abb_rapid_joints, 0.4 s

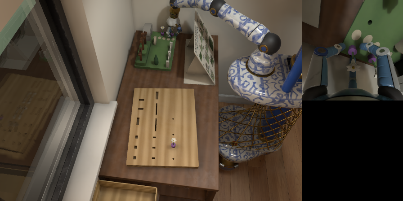R joints 36 73 -1 42 1 62 -36, 588 -392 41, 6 -3 -100, 100 -3 6, 41, tips 0 -29 147, 25 14 147, -25 14 147. Torso joints 548. Base. Camera 484 1160 1299, 11 -60 -79, -99 -13 -4
MoveAbsJ [36.5,72.7,-0.9,41.9,1.5,61.7,-35.5], vmax, fine, tool0;
g_MoveTo 41.3;
Set_thumb [0.0,-29.0,146.8];
Set_index [24.7,14.4,146.6];
Set_middle [-24.6,14.1,146.8];
Set_torso [548.0];
Set_base [0.0,0.0,0.0];

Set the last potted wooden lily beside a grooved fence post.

MoveAbsJ [36.4,67.4,-0.9,43.3,1.4,65.6,-35.5], vmax, fine, tool0;
g_MoveTo 41.7;
Set_thumb [0.0,-29.1,146.3];
Set_index [24.7,14.7,146.5];
Set_middle [-24.5,14.3,146.6];
Set_base [0.0,0.2,0.0];
